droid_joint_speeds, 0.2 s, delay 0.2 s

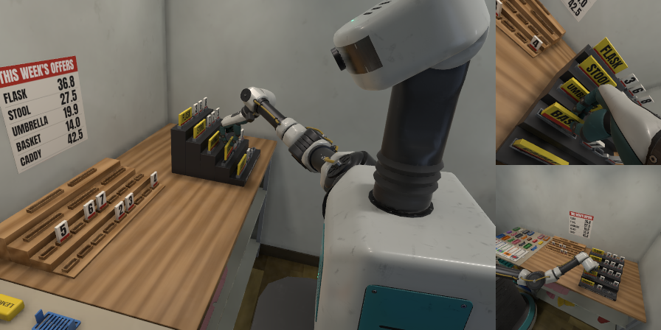R joints 43 70 52 71 -70 -40, 437 -757 146, 7 -14 -99, 100 0 7, 4, tips 14 36 124, 24 54 126, 6 55 125, -10 43 55, -22 41 51. Torso joints 267. Base. Camera 142 340 619, 17 -88 -44, -97 -23 9

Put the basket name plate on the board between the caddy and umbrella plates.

[0.34, -0.13, -0.35, -0.12, -0.08, -0.07, 1.00, 0.000, 0.000, 0.000, 0.000, 0.000, 0.000, 0.000, 0.000, 0.000, 0.000, 0.000, 0.000, 0.000, 0.000, 0.000, 0.000, 0.000, 0.000, 0.00]
